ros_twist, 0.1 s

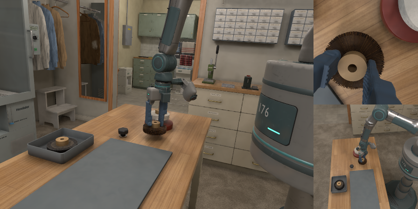R 393 -377 890, 0 -1 -100, -93 -37 0, 40. Base. Camera 486 474 1202, -9 -96 -26, -100 7 7

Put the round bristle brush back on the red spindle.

twist: {linear: {x: -0.017, y: -0.079, z: 0.192}, angular: {x: 0.01, y: 0.03, z: -0.15}}
gripper: {position: 0.030}
cmd_vel: {linear: {x: 0.000, y: 0.000}, angular: {z: 0.00}}
